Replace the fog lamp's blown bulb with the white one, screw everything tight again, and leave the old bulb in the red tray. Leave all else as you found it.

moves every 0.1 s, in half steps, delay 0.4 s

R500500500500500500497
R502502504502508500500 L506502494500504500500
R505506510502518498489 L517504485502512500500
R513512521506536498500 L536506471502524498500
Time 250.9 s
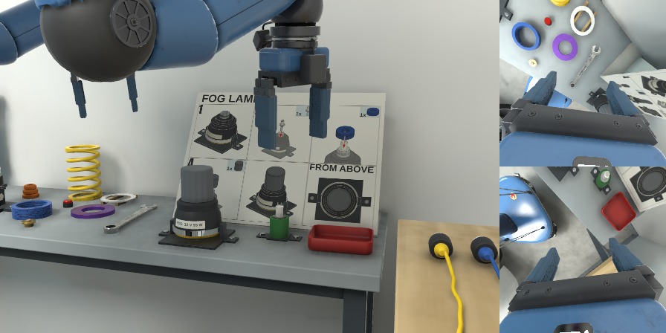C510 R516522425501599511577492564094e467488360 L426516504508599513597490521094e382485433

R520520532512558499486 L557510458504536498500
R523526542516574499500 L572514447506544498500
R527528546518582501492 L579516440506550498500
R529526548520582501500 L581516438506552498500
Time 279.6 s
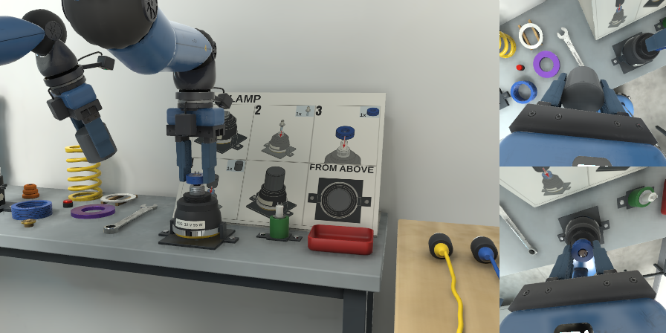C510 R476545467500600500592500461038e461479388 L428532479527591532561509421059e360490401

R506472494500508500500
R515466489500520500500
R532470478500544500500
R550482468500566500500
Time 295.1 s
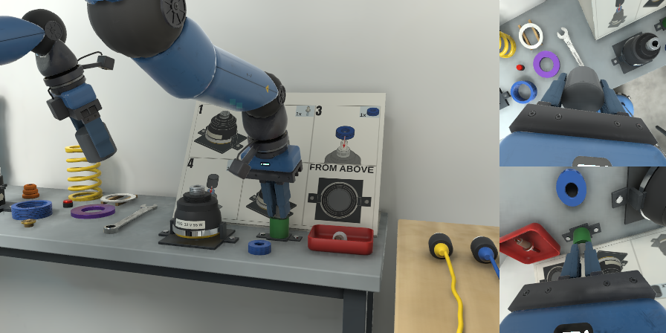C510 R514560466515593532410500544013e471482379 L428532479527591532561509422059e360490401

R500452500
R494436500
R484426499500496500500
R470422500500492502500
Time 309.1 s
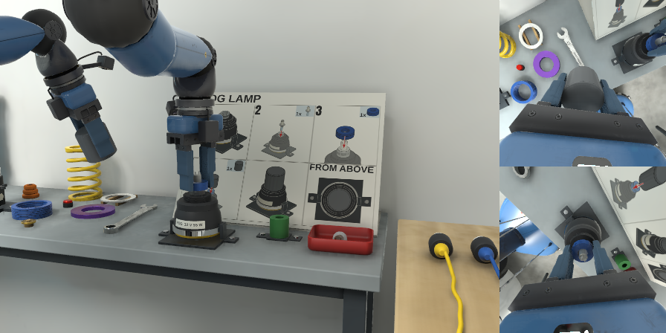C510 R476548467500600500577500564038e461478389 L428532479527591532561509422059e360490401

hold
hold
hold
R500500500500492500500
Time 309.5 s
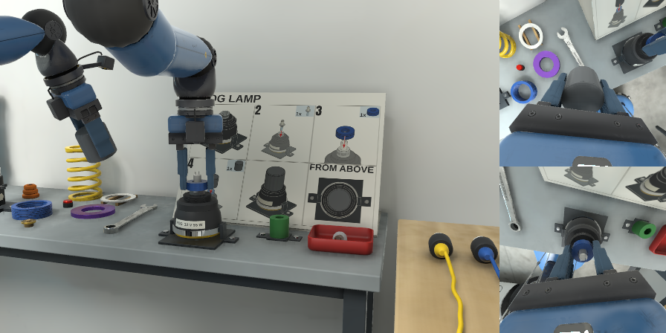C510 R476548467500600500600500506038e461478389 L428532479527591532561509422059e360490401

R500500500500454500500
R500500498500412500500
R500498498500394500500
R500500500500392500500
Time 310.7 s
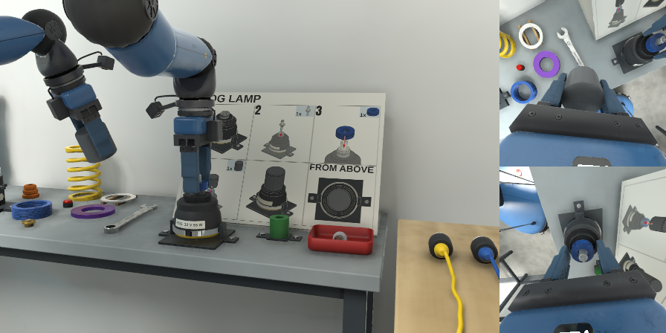C510 R476548467500600500514500599051e461478388 L428532479527591532561509422059e360490401

R500500500500390500500
R500500500500390500500
R500500500500390500500
R500498500500390500500
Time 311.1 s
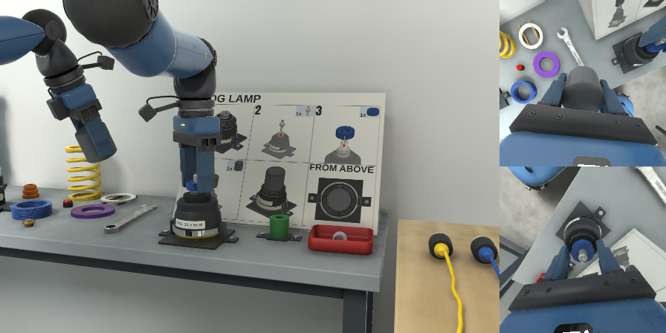C510 R476548467500600500436500577051e462478389 L428532479527591532561509422059e360490401

R500498500500392500500
R500500500500398500500
R500500500500436500500
hold
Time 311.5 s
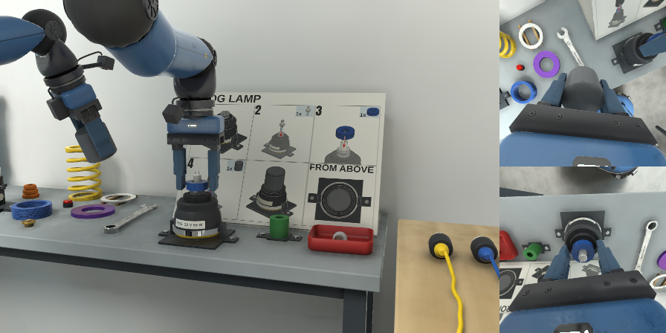C510 R476548467500600500400500504051e462478389 L428532479527591532561509422059e360490401

hold
R500500500500500500460
R500500500500500500460
R500500500500500500460
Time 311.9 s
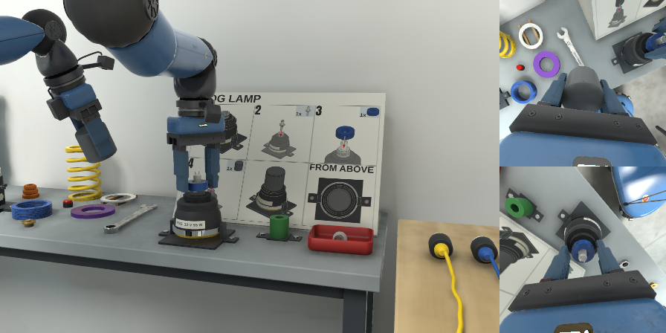C510 R476548467500600500420500440051e462478389 L428532479527591532561509422059e360490401

hold
R500500498500500500460
R500498500500500500490
R500498500500500500490
R500494500500500500490
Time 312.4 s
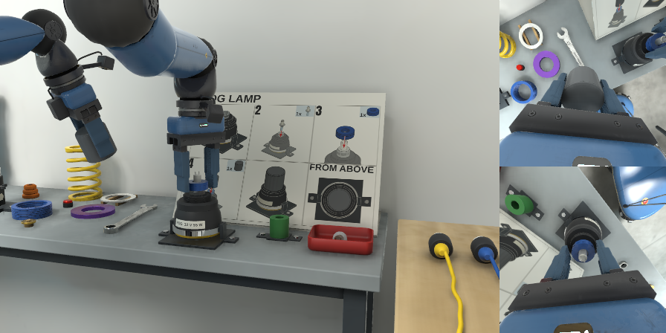C510 R476548467500600500421500439043e462478389 L428532479527591532561509422059e360490401

R500492500
hold
hold
hold
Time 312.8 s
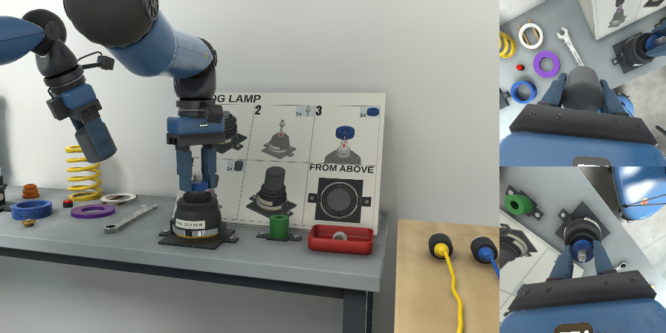C510 R476548467500600500421500439038e462478389 L428532479527591532561509422059e360490401

hold
R500492500500546500500
R500494500500592500500
R500496500500608500500
R500498500500610500500
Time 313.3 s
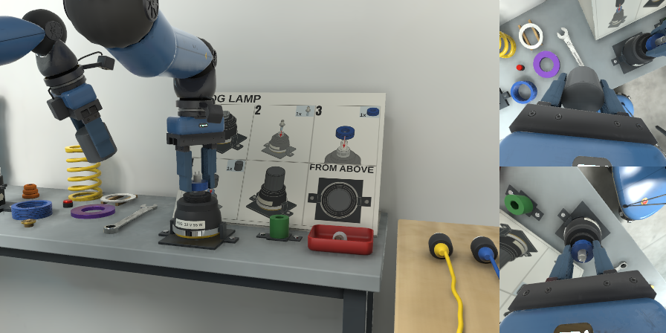C510 R476548467500600500421500439038e461478388 L428532480527591532561509422059e360490401

R500498500500610500500
R500498500500610500500
R500498500500610500500
R500498500500610500500
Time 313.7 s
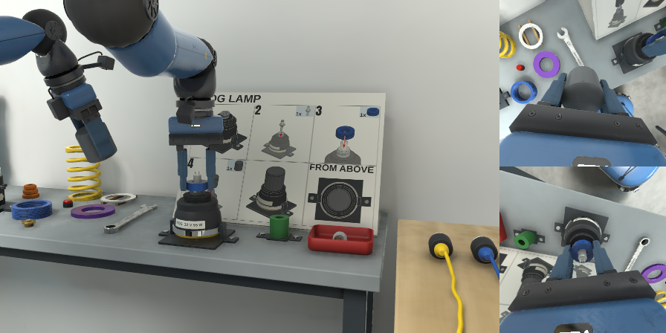C510 R476548467500600500400500500038e462478389 L428532479527591532561509421059e360490401

R500498500500610500500
R500498500500610500500
R500498500500610500500
R500498500500608500500
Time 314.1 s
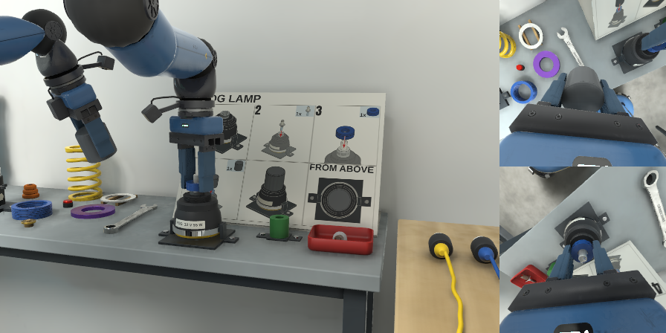C510 R476549467500600500433500574038e462478389 L428532479527591532561509421059e360490401

R500498500500610500500
R500498500500610500500
R500498500500610500500
R500498500500610500500
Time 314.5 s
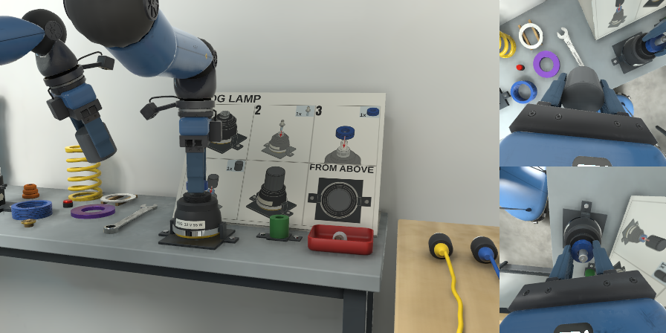C510 R476549467500600500510500600038e462478389 L428532479527591532561509422059e360490401

R500498500498608500500
R500500500498602500512
R500498500500564500500
hold
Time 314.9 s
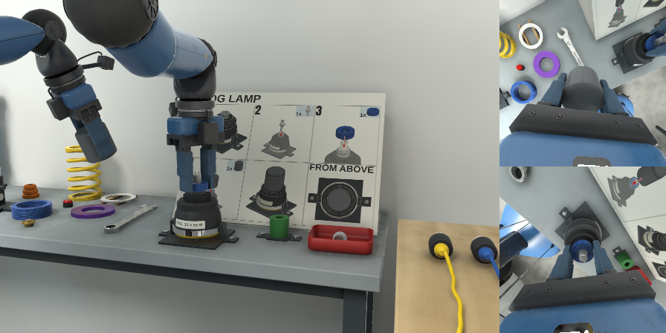C510 R476549467500600500580500560038e462478388 L428532479527591532561509422059e360490401

hold
R500498500500500500500
hold
R500502498500492500500
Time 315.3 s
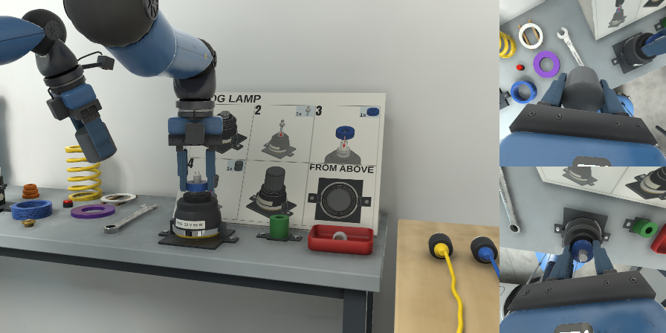C510 R476549467500600500600500505038e462478389 L428532479527591532561509422059e360490401

R500500498500454500500
R500500498500412500500
R500500500500394500500
R500500500500390500500
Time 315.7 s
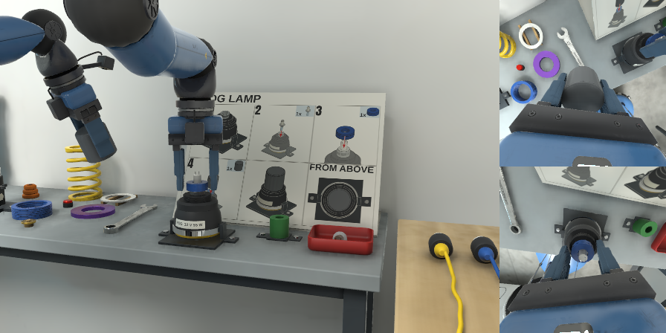C510 R476549467500600500600500507050e462478389 L428532479527591532561509422059e360490401

R500498500500390500500
R500500500500390500500
R500500500500390500500
R500500500500392500500
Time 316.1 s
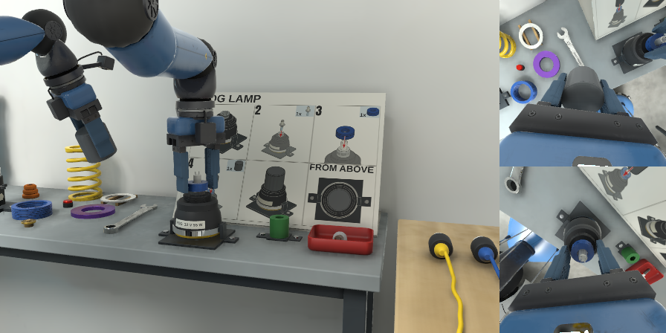C510 R476549467500600500576500564050e462478389 L428532479527591532561509422059e360490401

R500498500500392500500
R500498498498390500500
R500500498498390500500
R498500500500390500500
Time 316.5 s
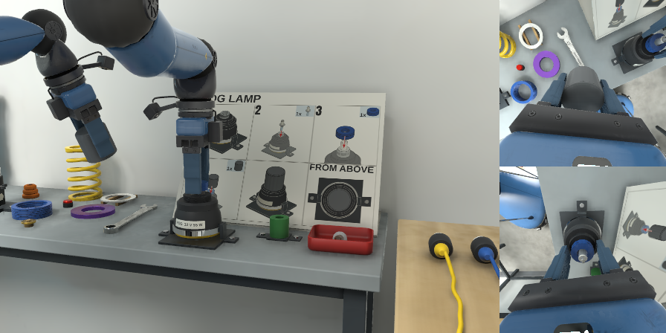C510 R476549467500600500503500600050e462478389 L428532479527591532561509422059e360490401

R500500500500390500500
R500500500500390500500
R500498500500392500500
R500498500500392500500
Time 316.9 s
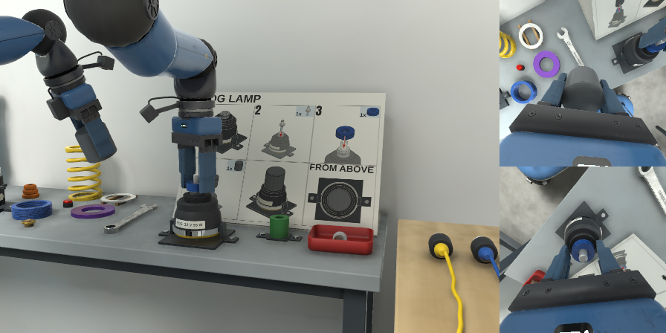C510 R476549466500600500428500570050e462478389 L428532479527591532561509422059e360490401

R500500500500390500500
R500500500500390500500
R500498500500390500500
R500498500500390500500
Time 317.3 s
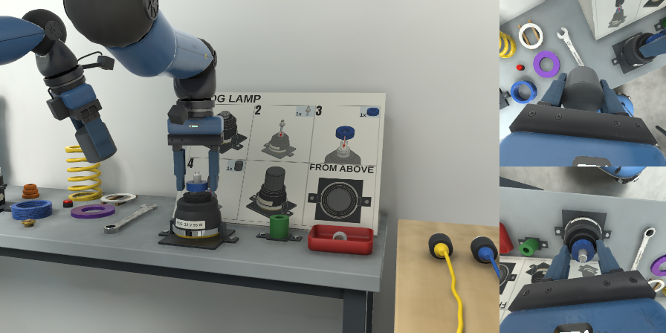C510 R476549467500600500400500494050e462478389 L428532479527591532561509422059e360490401

R500500500500392500500
R500500500500400500500
R500500500500436500500
hold
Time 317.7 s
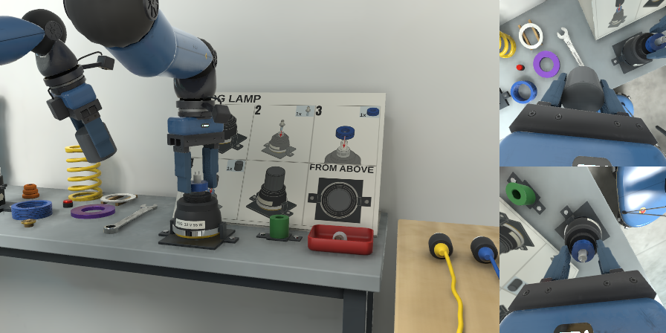C510 R476549467500600500438500422050e462478389 L428532479527591532561509422059e360490401

hold
R500498498500500500460
R500498498500500500460
R500500500500500500460
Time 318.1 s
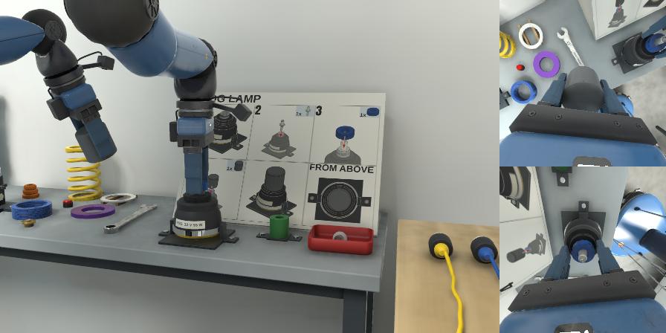C510 R476549467500600500492500400050e462478389 L428532479527591532561509422059e360490401

hold
R498500500500500500461
hold
R500500500500508500500
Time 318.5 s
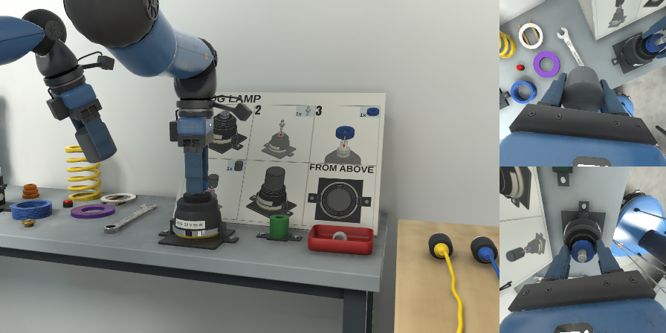C510 R476549467500600500492500400039e462478389 L428532479527591532561509422059e360490401

R500500500500546500500
R500500500500588500500
R500500500500606500500
R500500500500610500500
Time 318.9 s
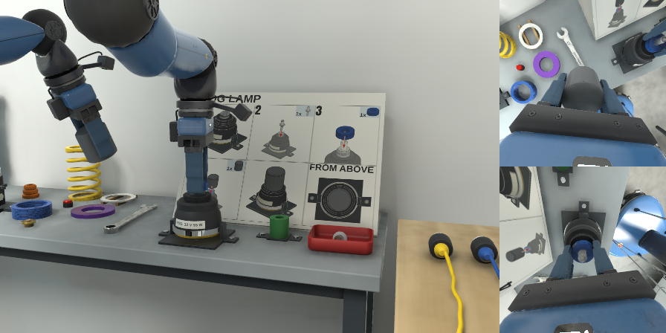C510 R476549467500600500492500400038e462478389 L428532479527591532561509421059e360490401

R500500500500610500500
R500500502500610500500
R500500502500610500500
R500500502500608500500
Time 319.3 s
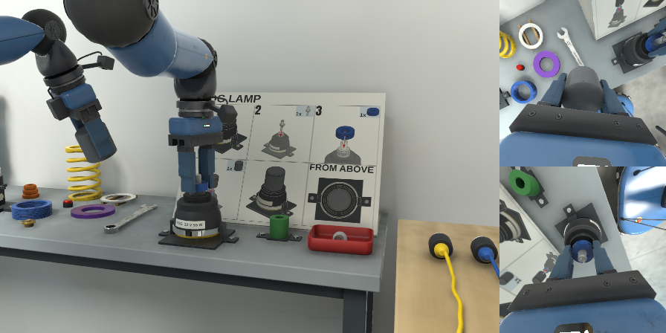C510 R476549466500600500426500433038e462478389 L428532479527591532561509422059e360490401

R500500502500608500500
R500500502500610500500
R502500502500610500500
R502500502500610500500
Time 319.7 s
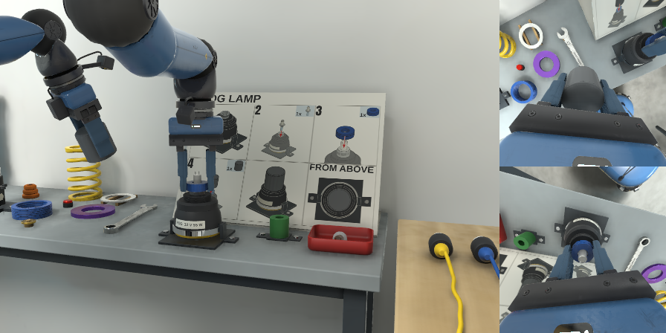C510 R476549466500600500400500510038e462478389 L428532479527591532561509422059e360490401

R502500500500610500500
R502500500500610500500
R502500500500610500500
R502500500500610500500
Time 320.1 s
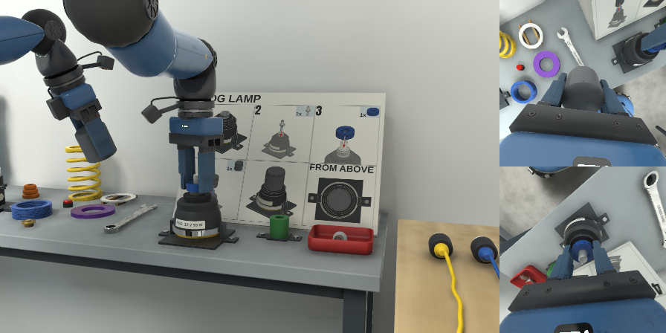C510 R475549466500600500433500574038e462478389 L428532479527591532561509422059e360490401

R502500500498610500500
R500500500498614500500
R500498500500614500500
R500498500500604500500
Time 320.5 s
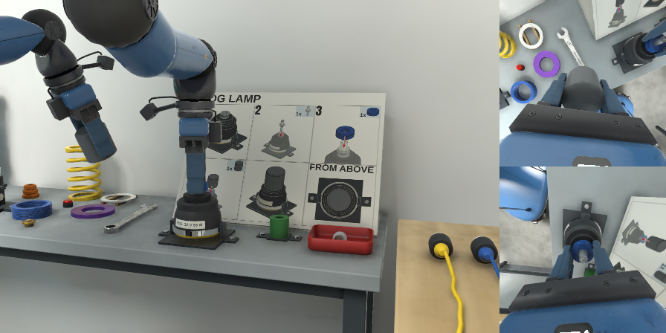C510 R475549467500600500518500598040e462478389 L428532479527591532561509422059e360490401

R500500500498568500500
hold
hold
R500500500500504500500
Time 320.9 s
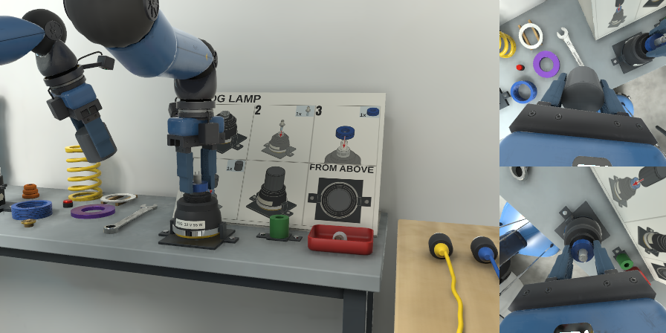C510 R476549466500600500584500554039e462478388 L428532479527591532561509421059e360490401

hold
R500500500500504500518
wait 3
R500500500500502500500
hold
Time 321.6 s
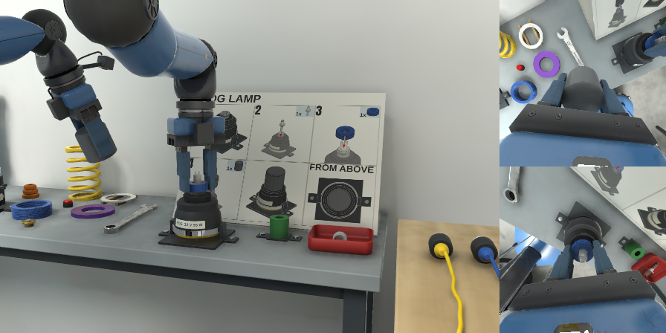C510 R476549466500600500589500546038e462478389 L428532479527591532561509422059e360490401

R500496500 L502498498
R500484500 L512498495500504504500
R502468498 L529500492497508508500
R513454493502506498500 L553500486493514514500
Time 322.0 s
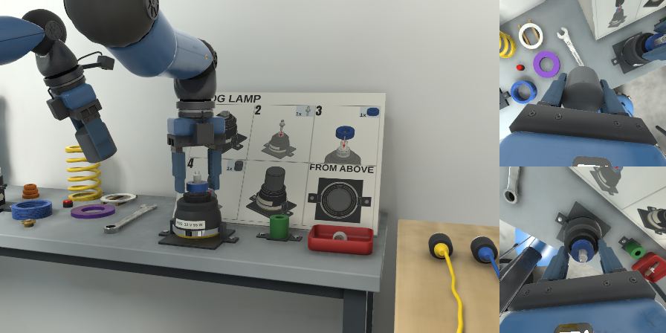C510 R476549466500600500589500545056e462478389 L428532479527591532561509422059e360490401

R529446486504514496500 L576498479489520517500
R556456474508528495500 L590496476487522519500
R583472464513540493503 L596496475484522521500
R598486455517546493500 L598496473482522521500
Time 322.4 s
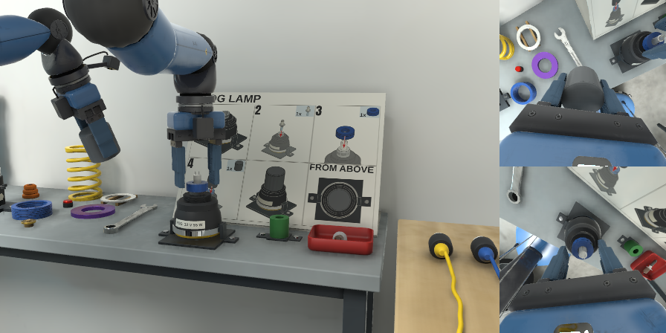C510 R476545466500600500589500545056e462478388 L431532478525592530559510420059e362490403

R602492451519550493504 L596494473483520519500
R602492449520550495500 L592496475483518517500
R602490451520550495500 L584498476485516515500
R598492453520548497500 L563502483487512509500
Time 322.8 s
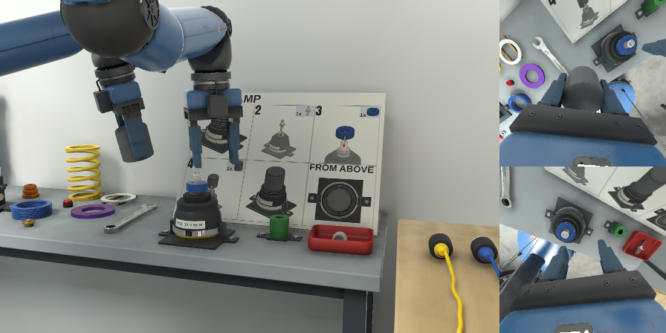C510 R487536461505600506596494526056e464482381 L450532474515597518544510411059e378489416

R589492458520544499500 L541508489492506505500
R568492469516534499500 L519510493496502502500
R544496479510522499503 L504508498
R519496489504510498500 L498504500500500500500
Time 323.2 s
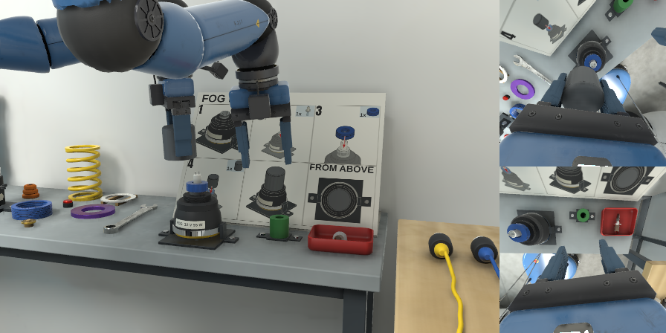C510 R513534449514597519598490482060e467486367 L472531467502600503528502404059e403480428

R504498496
hold
hold
hold
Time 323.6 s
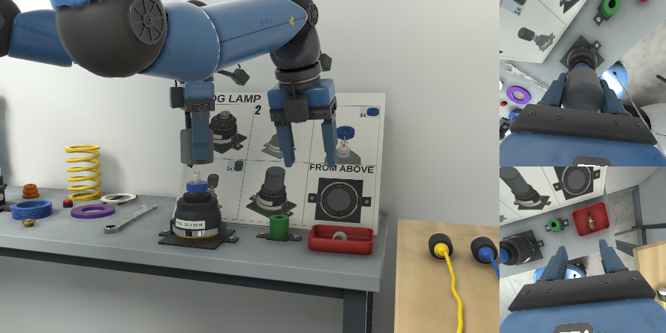C510 R526533443519595526591493459060e468487364 L476534466500600500527500404059e405479429

hold
L498510500
L498520502
L500532502
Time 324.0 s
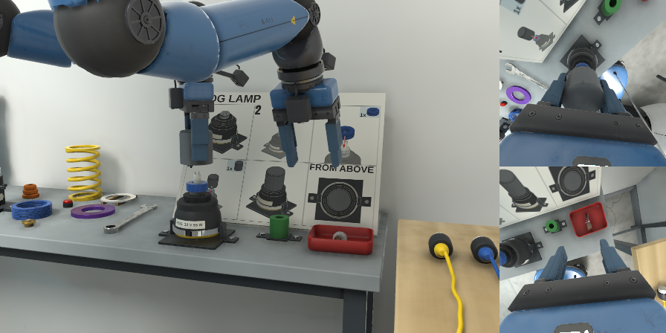C510 R526533443519595526591493459063e468487364 L476534466500600500527500404059e405479429

L500540500
L500542500
L500536500
L500530500
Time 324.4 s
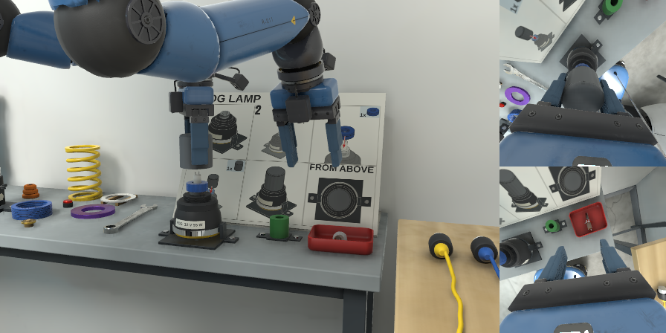C510 R526533443519595526591493459063e468487364 L476536466500600500527500404059e405479429

L500526500
L500518500
L500512500500508500500
L500506500500544500500
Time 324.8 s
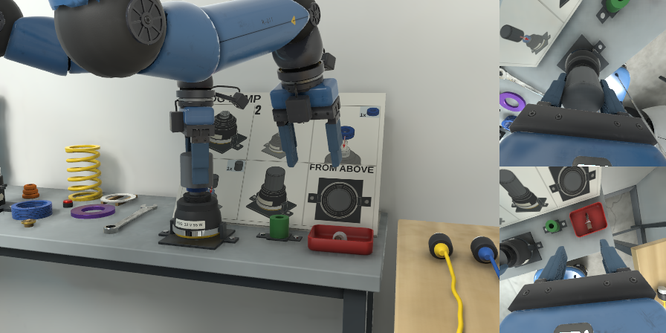C510 R526533443519595526591493459063e468487364 L476545467500600500527500404059e406479429

L500504500500582500500
L500504500500598500500
L500504498500602500500
L500504498500604500500
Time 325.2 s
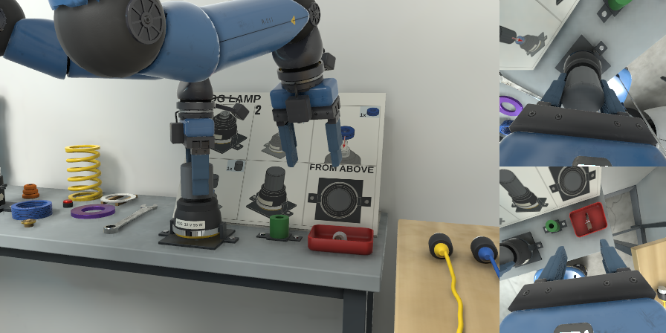C510 R526533443519595526591493459063e468487364 L476549467500600500525500403059e406478429

L500504500500604500500
L500504500500604500500
L500504500500604500500
L498504500500604500500
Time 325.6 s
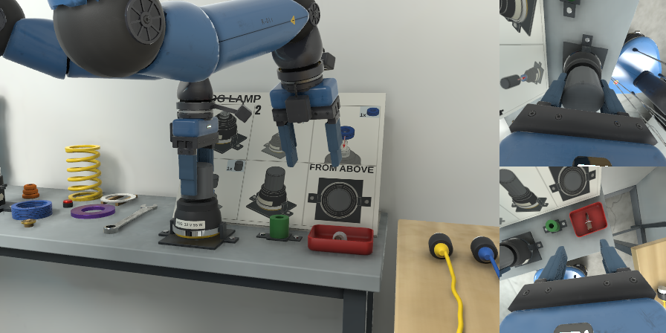C510 R526533443519595526591493459063e468487364 L476549467500600500450500414059e406478429

L498504500500604500500
L498502500500602500500
L498502500500602500500
L500502500500604500500
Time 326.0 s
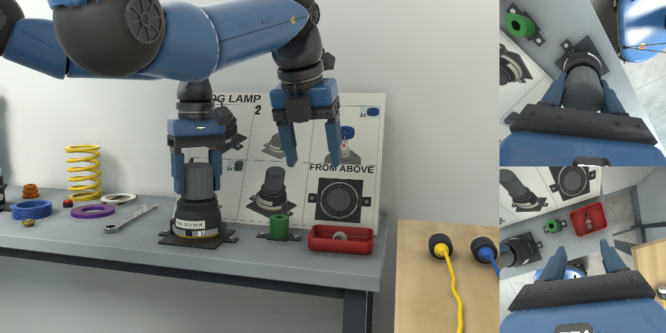C510 R526532443519595526591493459063e468487364 L476549466500600500406500465059e406478429

L500502500500604500500
L500502500500602500500
L500502500500602500500
L500502500500604500500
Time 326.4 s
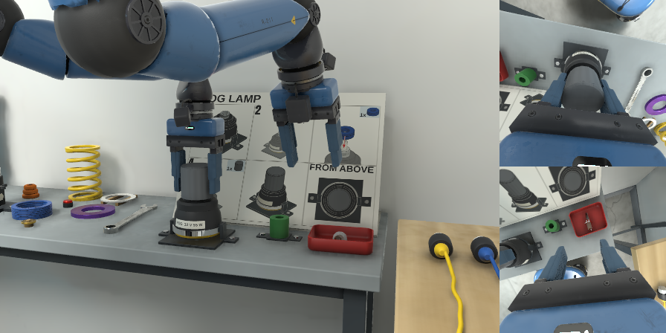C510 R526533443519595526591493459063e468487364 L476549466500600500409500541059e406479429

L500502500500602500500
L500502500500602500500
L500502500500602500500
L500502500500602500500
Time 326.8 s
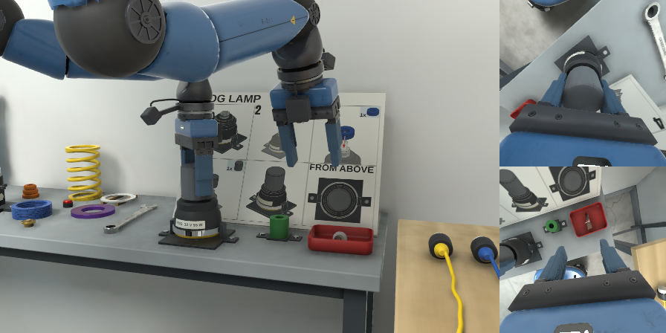C510 R526533443519595526591493459063e468487364 L475549467500600500464500593059e406479429

L500502500500602500500
L500500500500602500500
L500500500500602500500
L500500500500602500500
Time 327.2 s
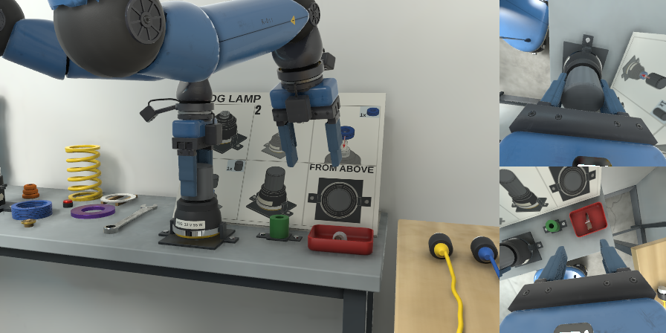C510 R526533443519595526591493459063e468487364 L475550467500600500540500592059e406479429

L500500500500602500500
L500500500500602500500
L500500500500602500500
L500500500500602500500
